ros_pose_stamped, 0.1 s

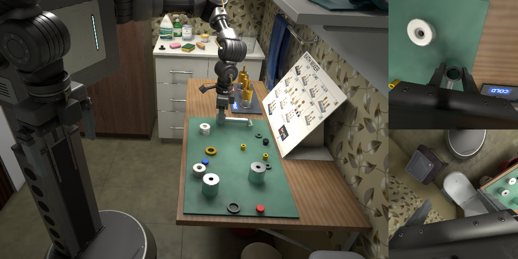R 351 -259 1210, 0 0 -100, 0 100 0, 110. L 420 419 923, 0 0 -100, -31 95 0, 39. Base. Camera 740 -531 1561, -34 74 -58, 90 44 4
right_pose: {position: {x: 0.3509, y: -0.2595, z: 1.2100}, orientation: {x: 0.000, y: -1.000, z: 0.000, w: 0.001}}
right_gripper: {position: 0.1100}
left_pose: {position: {x: 0.4197, y: 0.4192, z: 0.9230}, orientation: {x: 0.158, y: -0.987, z: 0.002, w: 0.001}}
left_gripper: {position: 0.0394}
base: {forward: 0.0000, left: 0.0000, turn_left: 0.000}

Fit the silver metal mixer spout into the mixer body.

right_pose: {position: {x: 0.3504, y: -0.2598, z: 1.2101}, orientation: {x: 0.000, y: -1.000, z: 0.000, w: 0.000}}
left_pose: {position: {x: 0.4199, y: 0.4313, z: 0.9455}, orientation: {x: 0.128, y: -0.992, z: 0.002, w: 0.001}}
left_gripper: {position: 0.0300}
